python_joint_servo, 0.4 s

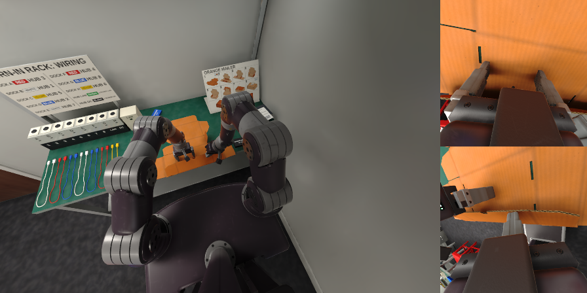R joints -3 32 57 84 106 26 -100, 413 -78 861, 20 44 -88, 1 -90 -44, 0. L joints -18 58 30 71 0 21 19, 467 55 815, 1 0 -100, 0 -100 0, 90. Torso joints 798. Base. Camera 3 -22 1657, 48 -16 -86, -32 -95 0
right.servo_j([-0.045, 0.562, 0.996, 1.472, 1.846, 0.459, -1.742])
right.gripper.move(0.000)
left.servo_j([-0.318, 1.013, 0.515, 1.238, -0.006, 0.366, 0.325])
left.gripper.move(0.090)
torso.move(0.798)
base.move(0.000, 0.000, 0.000)

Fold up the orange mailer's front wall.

right.servo_j([-0.036, 0.484, 1.081, 1.488, 1.925, 0.481, -1.831])
left.servo_j([-0.318, 1.037, 0.526, 1.219, -0.007, 0.348, 0.317])
torso.move(0.799)
